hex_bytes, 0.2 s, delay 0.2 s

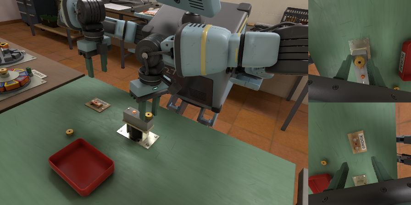R -191 339 675, 0 100 -2, 56 2 83, 54. L 5 386 492, -1 100 1, -82 0 -57, 35. Base. Camera 502, 3 57 82, 100 -6 0

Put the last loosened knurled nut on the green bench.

80080080080080080081F7FE80380B7ED7FFD4DAE4800800800
